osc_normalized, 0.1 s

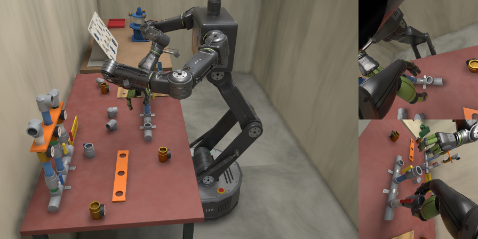R 357 48 956, 28 -12 -95, 44 90 2, 34, tips 15 23 124, 24 72 126, 6 71 125, -10 43 56, -22 42 51. L 395 301 971, -1 0 -100, 87 50 -1, 57, tips 15 -11 124, 24 -83 125, 6 -83 126, -10 -40 66, -21 -39 59. Base. Camera 351 1478 1702, -10 -82 -57, -99 10 2

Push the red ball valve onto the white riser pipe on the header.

[-0.001, -0.004, -0.015, -0.010, 0.003, 0.000, 0.60, -0.003, -0.008, 0.003, 0.000, 0.000, 0.000, 0.000, 0.000, 0.000, 0.000, 0.000, 0.000, 0.000, 0.000, 0.000, 0.000, 0.000, 0.000, 0.000, 0.000, 0.000, -0.19, 0.000, 0.000, 0.000, 0.000, 0.000, 0.000, 0.000, 0.000, 0.000, 0.000, 0.000, 0.000, 0.000, 0.000, 0.000, 0.000, 0.000, 0.000]
